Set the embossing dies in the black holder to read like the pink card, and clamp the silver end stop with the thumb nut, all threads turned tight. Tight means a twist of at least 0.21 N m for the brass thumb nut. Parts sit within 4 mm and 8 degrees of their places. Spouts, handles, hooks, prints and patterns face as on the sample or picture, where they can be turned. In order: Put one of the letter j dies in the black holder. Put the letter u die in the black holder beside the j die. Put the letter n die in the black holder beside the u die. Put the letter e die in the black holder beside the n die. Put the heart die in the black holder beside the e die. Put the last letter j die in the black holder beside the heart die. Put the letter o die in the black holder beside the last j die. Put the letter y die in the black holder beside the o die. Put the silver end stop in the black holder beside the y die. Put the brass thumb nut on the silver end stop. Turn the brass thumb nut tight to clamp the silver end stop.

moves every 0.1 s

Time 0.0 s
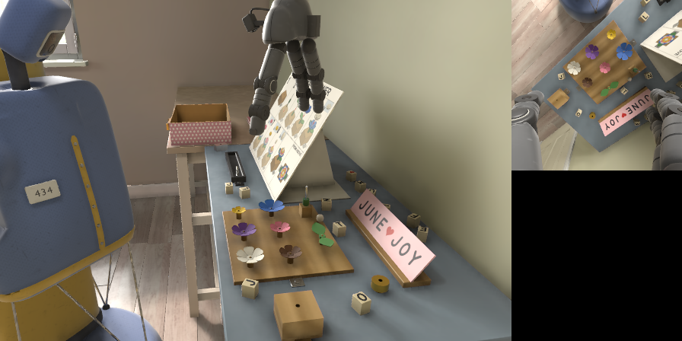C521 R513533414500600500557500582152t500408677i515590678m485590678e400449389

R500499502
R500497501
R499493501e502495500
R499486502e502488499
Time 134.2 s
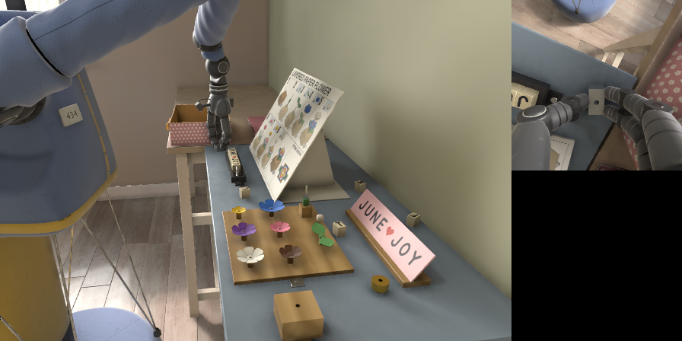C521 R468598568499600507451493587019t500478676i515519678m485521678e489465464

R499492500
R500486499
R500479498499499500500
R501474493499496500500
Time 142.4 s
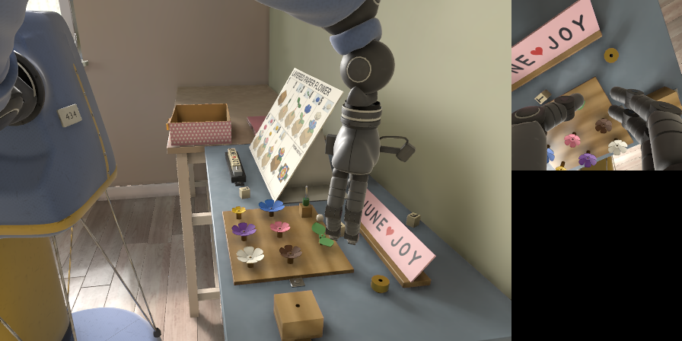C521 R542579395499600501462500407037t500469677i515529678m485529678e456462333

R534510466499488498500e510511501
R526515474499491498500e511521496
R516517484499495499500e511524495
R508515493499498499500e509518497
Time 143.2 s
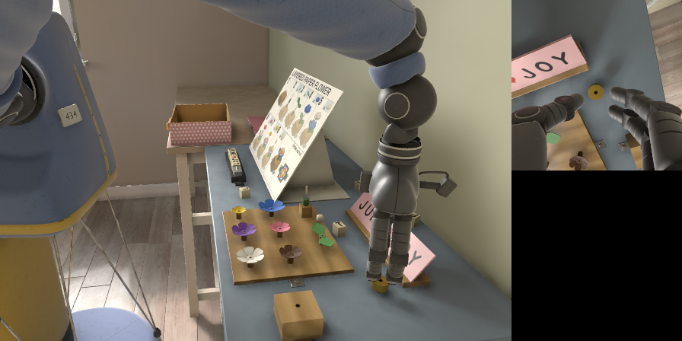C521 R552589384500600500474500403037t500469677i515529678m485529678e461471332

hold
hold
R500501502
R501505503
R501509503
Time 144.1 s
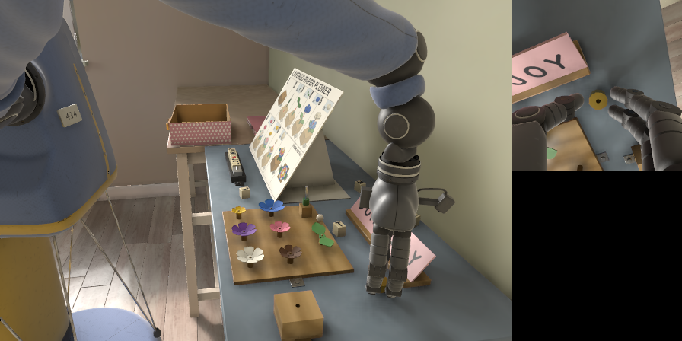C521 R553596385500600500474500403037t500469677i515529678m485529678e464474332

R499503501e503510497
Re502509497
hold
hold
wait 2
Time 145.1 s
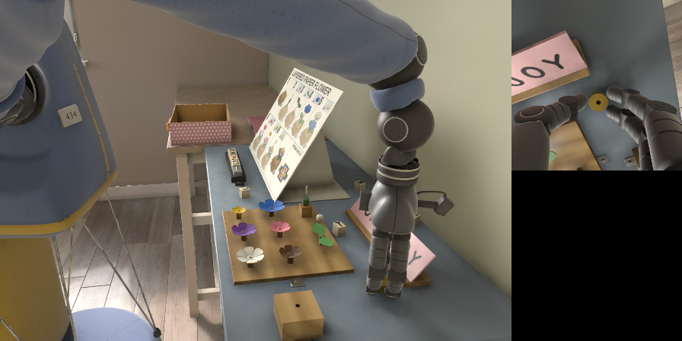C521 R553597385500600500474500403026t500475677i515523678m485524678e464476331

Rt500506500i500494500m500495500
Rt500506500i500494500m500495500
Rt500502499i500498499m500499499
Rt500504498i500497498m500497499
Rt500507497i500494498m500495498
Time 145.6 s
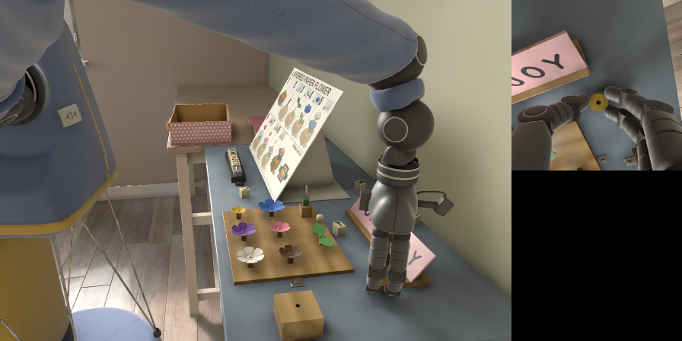C521 R553597385500600500474500403020t500478677i515521678m485522678e464476331

Rt500508497i500494498m500494498
hold
Ri500494498
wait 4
R499497501
hold
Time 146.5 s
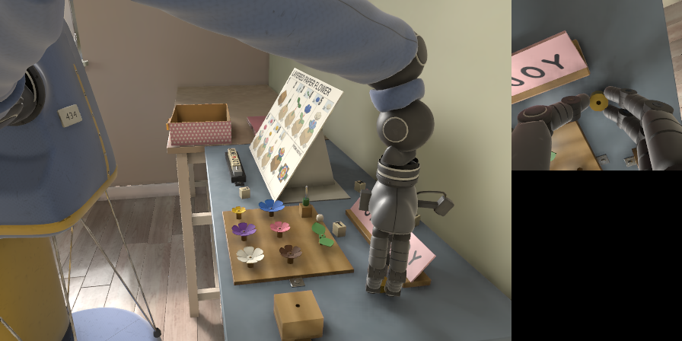C521 R553597385500600500474500403019t500479677i515520678m485521678e464476331

hold
hold
R499494501
R499488501
R499480501
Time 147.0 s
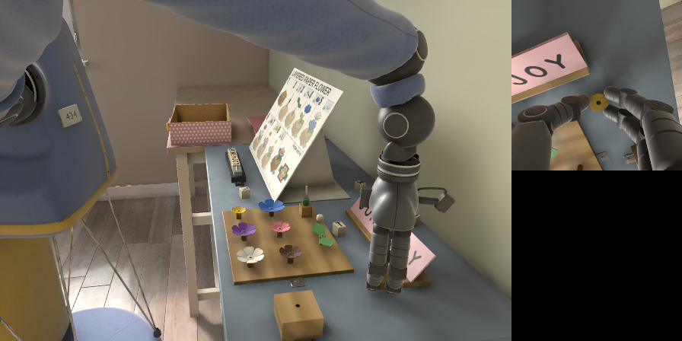C521 R553595385500600500474500403019t500479677i515520678m485521678e463475331

R498474503500499500500
R494471509500496500500
R488471516500492500500
R478474529500486500500
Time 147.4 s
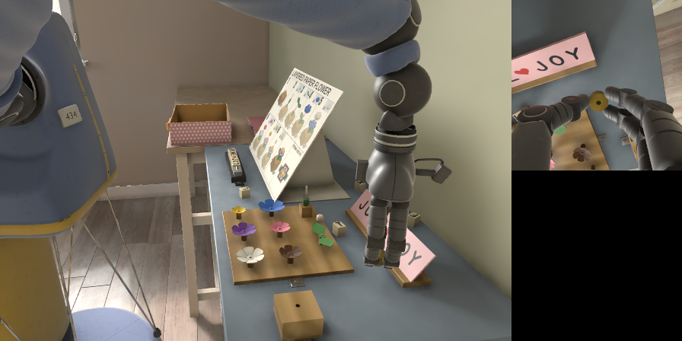C521 R550583389500600500480500402019t500479677i515520678m485521678e460470332

R469479540500480500500e496483507
R464487548500476501500e499484510
R461493553500474501500e503489512
R461497556500473501500e506491513
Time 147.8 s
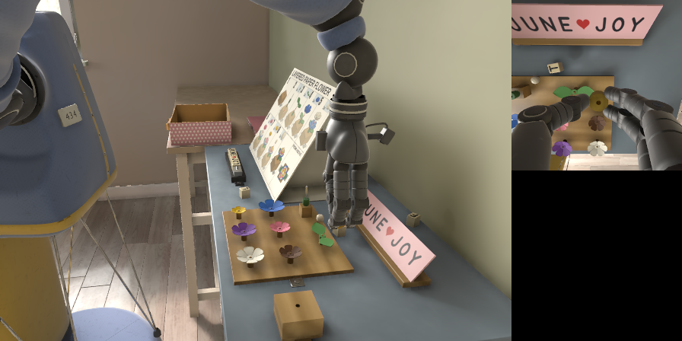C521 R535578409501600499515499401019t500479677i515520678m485521678e459462336

R462498556501473501500e509490517
R462499557501473501500e511490521
R463499559501473501500e514490525
R465498560501473501500e516490529
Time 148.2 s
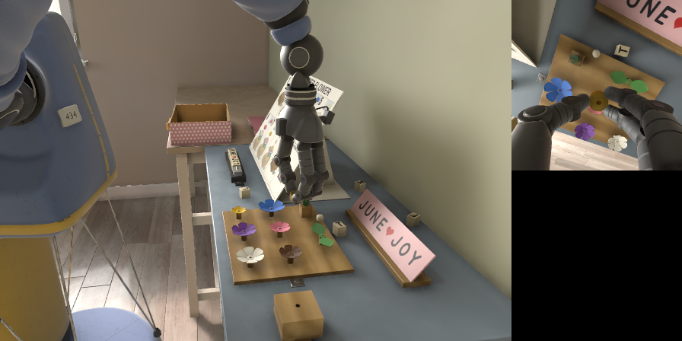C521 R519578433501600499554499416019t500479677i515520678m485521678e464456346

R466499560501472501500e517490532
R467499560501472501500e518491536
R468499561501473501500e519491540
R469499562501473501500e519492544
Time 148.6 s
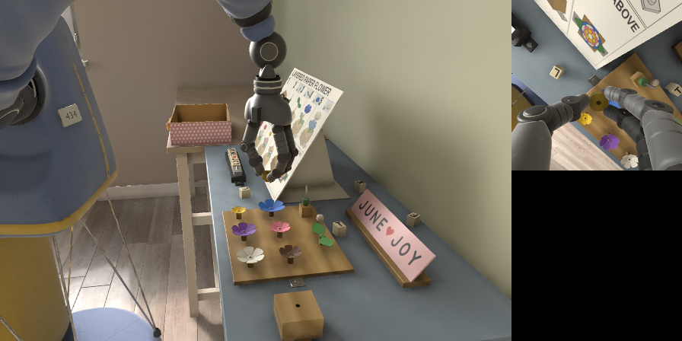C521 R504578459500600499584499446019t500479677i515520678m485521678e472450364

R470499562501473501500e518492547
R472499563501473500500e517493550
R473500562501473500500e515495551
R476504555501476501500e514499547
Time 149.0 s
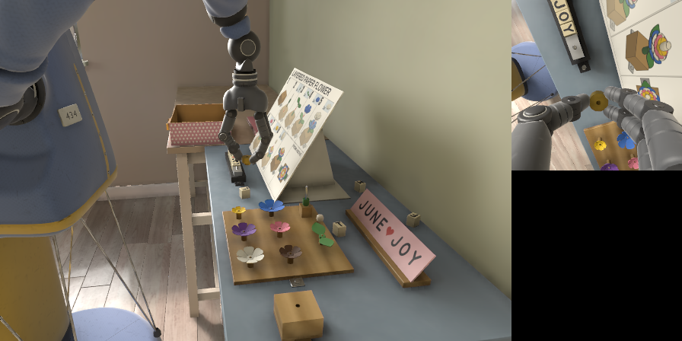C521 R493578483501600499598499479019t500479677i515520678m485521678e479445388

R481508546501481501500e513502541
R488511532501487500500
R493512518501493500500
R496510508501497500500
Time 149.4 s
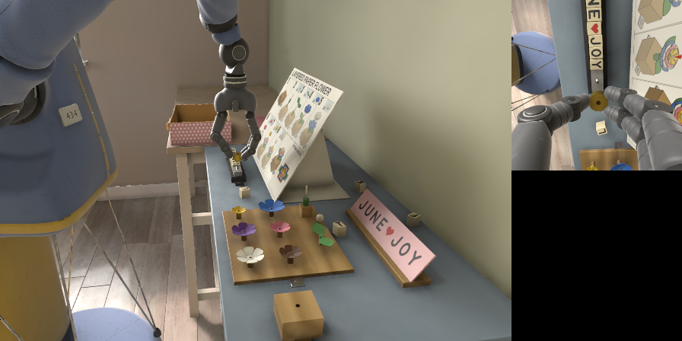C521 R486582500500600499600500505019t500479677i515520678m485521678e483446403

R498507503501499500500
R499503501
hold
hold
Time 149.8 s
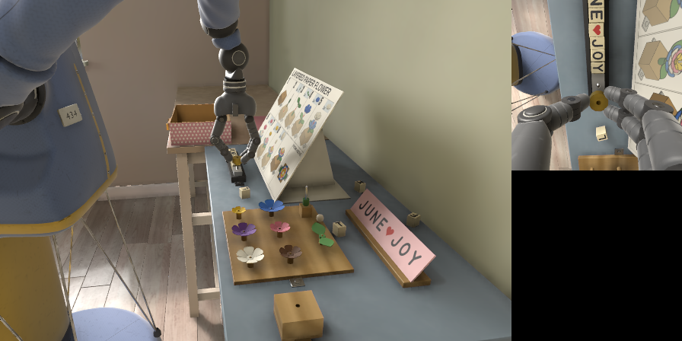C521 R486585501500600500600500507019t500479677i515520678m485521678e484448404

hold
hold
R499500501
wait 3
R499499503
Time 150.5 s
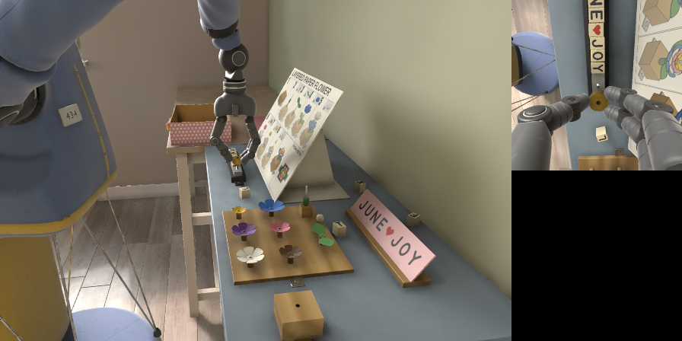C521 R486585501500600500600500507019t500479677i515520678m485521678e484448404

R499500506
R498501508
R498502508
R498503507
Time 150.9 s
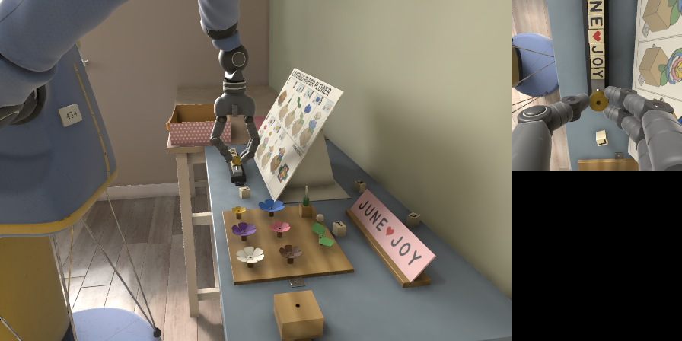C521 R485586504500600500600500507019t500479677i515520678m485521678e485449407

R499503505
R499503502
R499503501
R499502501
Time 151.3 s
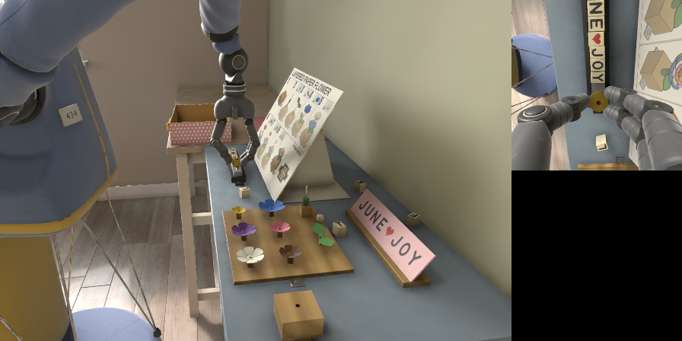C521 R485588505500600500600500507019t500479677i515520678m485521678e487450408

R499502501
R499502501
R499501501
R499500501
hold
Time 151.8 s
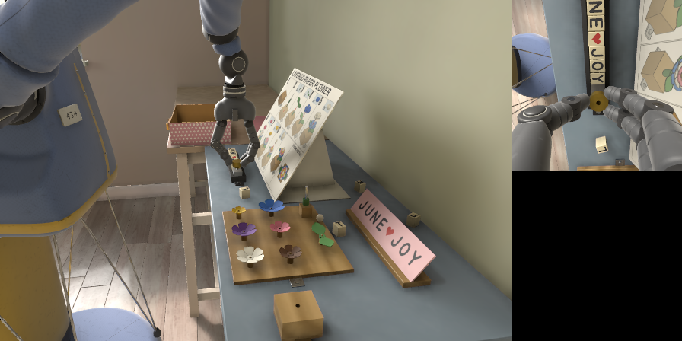C521 R485589505500600500600500507019t500479677i515520678m485521678e487451408

hold
R499500501500511500500i500493498
R499500501500524500500
R499500501500536500500e505509497
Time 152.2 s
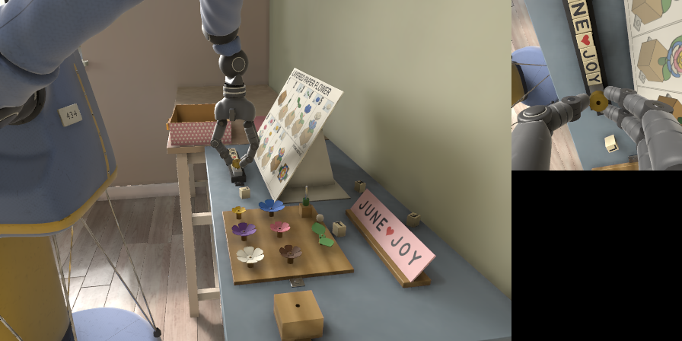C521 R485589505500600500598500482019t500479677i515520678m485521678e488452408

R499500502500544500500
R499500502500547501500e507512496
R499500501500549501500
R499501501500549500500
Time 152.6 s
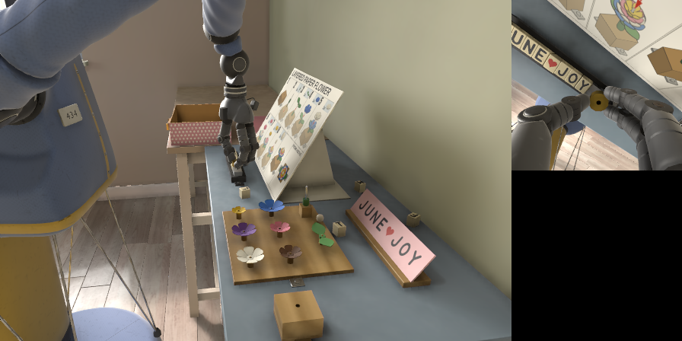C521 R485589505500600500562500421019t500479676i515520678m485521678e490456407

R499501501500548500500e506512497
R499500501500548500500
R499500501500549500500
R499501501500549500500e506513497
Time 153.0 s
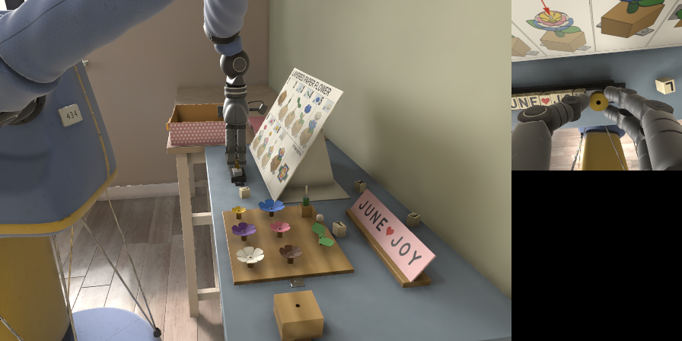C521 R486589505500600500492500400019t500479676i515520678m485521678e493461405

R499501501500548500500
R499500501500548501500
R499500501500548501500e506512497
R499501501500548500500
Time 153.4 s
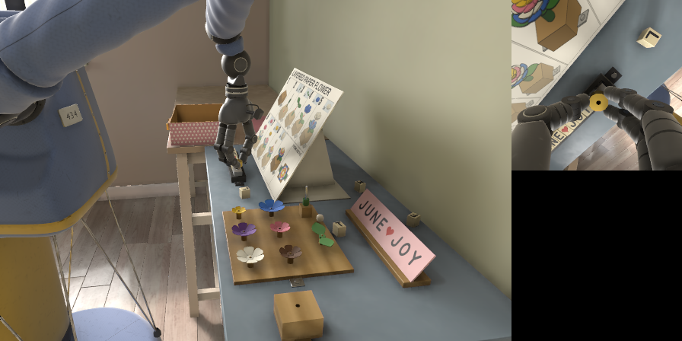C521 R486589505500600500427500431019t500479676i515520678m485521678e495465403

R498501501500549500500
R498500501500549500500e505511497
R499500500500548500500
R498501501500547500500
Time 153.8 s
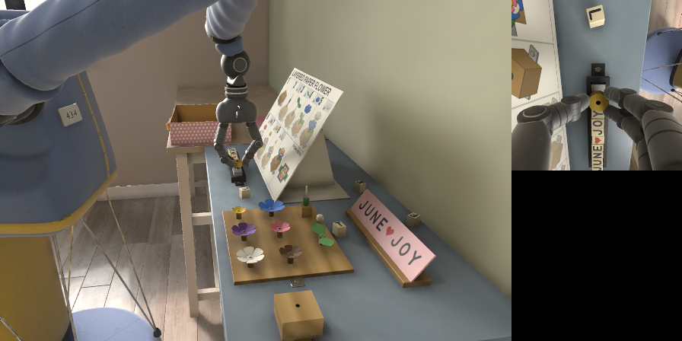C521 R486589505500600500400500498019t500478677i515519678m485521678e497469402

R498501501500546501500e504511497
R499500501500546501500
R499500501500546500500
R498501501500546500500e503509498
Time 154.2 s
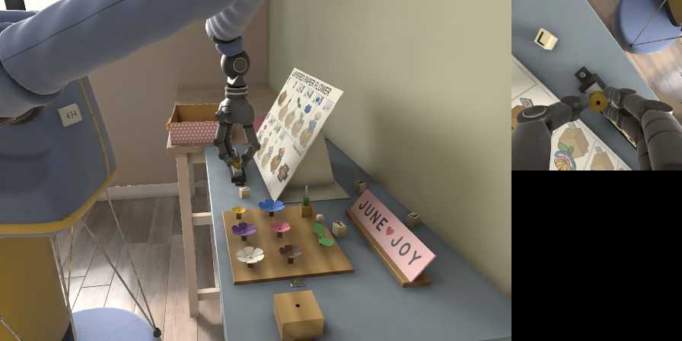C521 R486589504500600500417500556019t500478677i515519678m485520677e498474401

R498501501500546500500
R498500501500547500500
R498500501500547500500
R498501501500546500500e499497501
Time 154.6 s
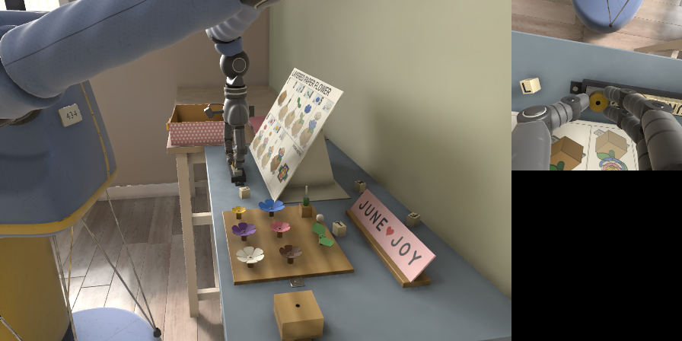C521 R486590504500600500483500599019t500478677i515519678m485520677e500477400

R498501501500545500500e494486504
R498500501500544500500
R499500501500545501500e503509496
R499501501500546501500
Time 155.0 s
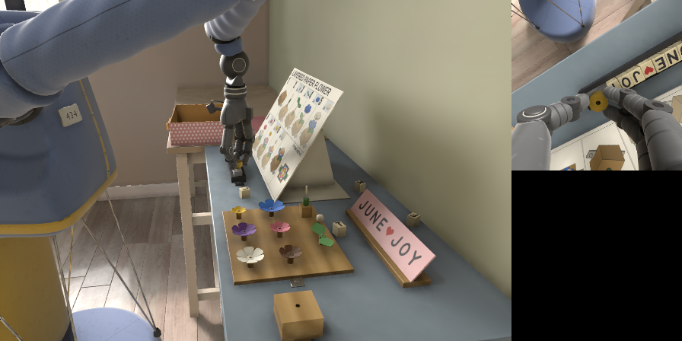C521 R486590504500600500550500587019t500478676i515519678m485521678e499475401

R498500501500540500500e498496501
R498500501500532500500e493484503
R498500501500520500500
R499500501
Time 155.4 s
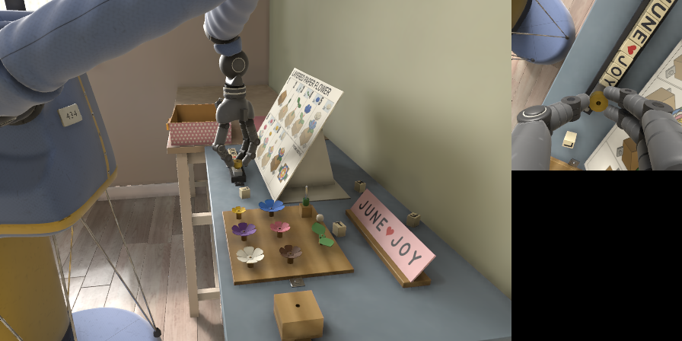C521 R485590505500600500580500560019t500479676i515519678m485521678e497471402

R500501501500501500500
R499500501
R499500501i500495498
Rt500503499i500498499m500498499
R500500501500501500500t500499500i500501500m500501500
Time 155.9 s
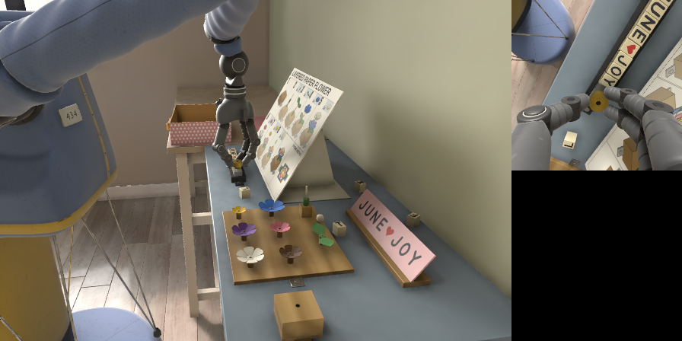C521 R485590505500600500580500560020t500478676i515520678m485521678e497471402

Rt500498500i500502500m500502500
R500500502500499500500t500497500i500503500m500503500
R500500502500491500500t500496500i500504500m500504500
R500499501500480500500t500495500i500506500m500504500e498496501
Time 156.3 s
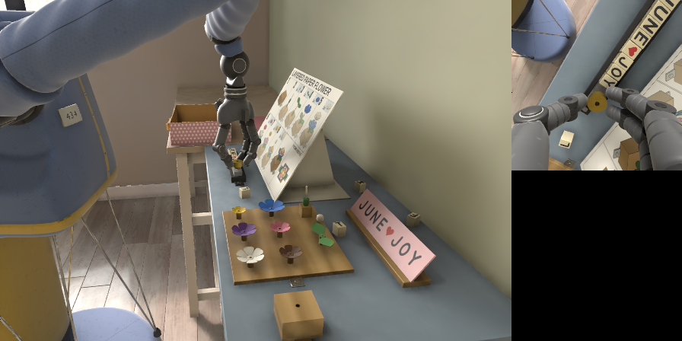C521 R486590505499600500574500568028t500474677i515523678m485525678e497472402

R500499501500468499500t500496500
R499499501500459499500
R499499501500455500500e496492502
R499498501500454500500
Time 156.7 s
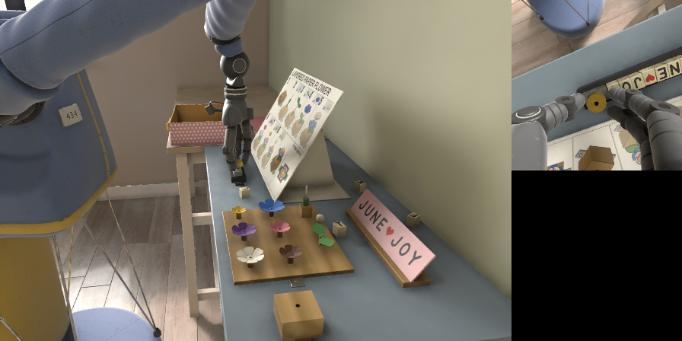C521 R486590505500600500519500598034t500471677i515527678m485527678e496468403

R499498501500453500500
R499499501500453500500e496492502
R499499501500453500500
R499499501500454499500m500501500
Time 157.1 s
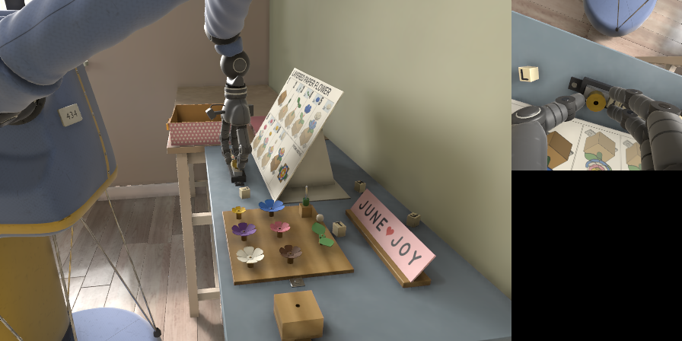C521 R486590505500600500449500586034t500471677i515527678m485527678e494464404

R499499501500454499500e495491503
R499499501500453500500
R499499501500453500500e495491503
R500499500500453500500
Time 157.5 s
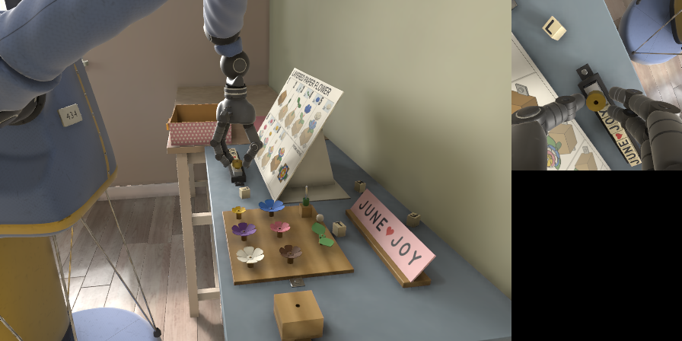C521 R486590505500600500405500531034t500471677i515527678m485528678e492459405

R499499501500453500500
R499499501500454499500e495491503
R499499501500454499500
R499499501500453500500e495491503
